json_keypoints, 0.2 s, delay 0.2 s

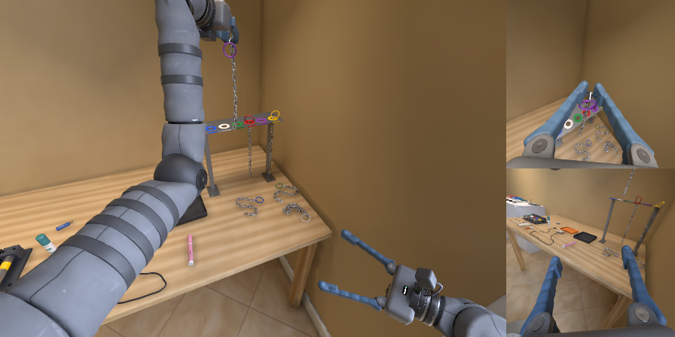R 430 -121 219, 45 88 -13, 86 -39 33, 124. L 786 219 650, 93 -10 -34, -11 -99 0, 12. Camera 106 17 702, 79 16 -59, 20 -98 0
{"right": {"points": [376.2, -226.5, 233.7, 368.5, -92.2, 195.1, 492.3, -148.8, 242.1]}, "left": {"points": [674.1, 231.6, 690.8, 784.4, 203.8, 649.5, 787.8, 235.2, 649.5]}}

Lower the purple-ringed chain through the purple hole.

{"right": {"points": [376.3, -226.7, 233.6, 368.5, -92.4, 195.2, 492.3, -149.0, 242.1]}, "left": {"points": [746.7, 185.6, 716.0, 858.5, 164.2, 676.7, 860.6, 184.1, 676.7]}}
